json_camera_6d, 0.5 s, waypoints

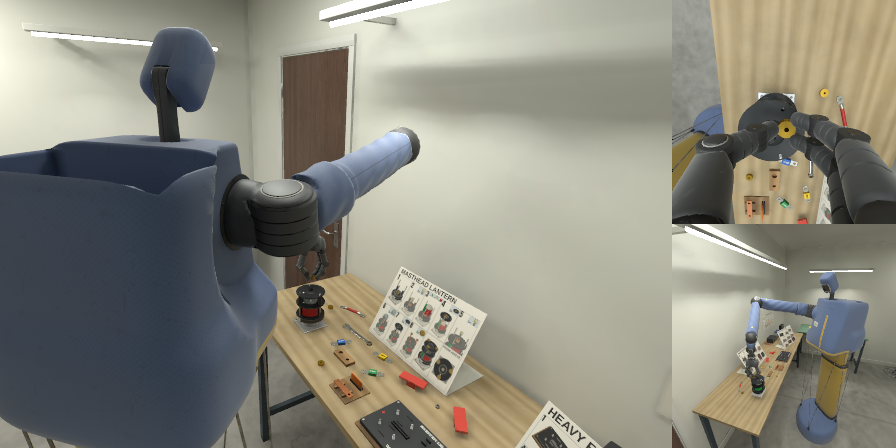R -100 212 1609, -3 94 33, 86 -14 49, 14, tips 0 -18 176, 15 18 177, -15 18 177. Base. Camera 1780, 3 -95 -32
{"arm": {"position": [-0.100, 0.212, 1.609], "rotation": [-0.510, -0.301, 0.806, 0.860, -0.141, 0.491], "gripper": 0.014, "thumb": [0.000, -0.018, 0.176], "index": [0.015, 0.018, 0.177], "middle": [-0.015, 0.018, 0.177]}, "base": [0.000, 0.000, 0.000]}

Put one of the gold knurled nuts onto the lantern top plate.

{"arm": {"position": [-0.107, 0.214, 1.608], "rotation": [-0.528, -0.291, 0.798, 0.849, -0.141, 0.510], "gripper": 0.000, "thumb": [0.000, -0.012, 0.174], "index": [0.015, 0.012, 0.176], "middle": [-0.015, 0.013, 0.176]}, "base": [0.000, 0.000, 0.000]}
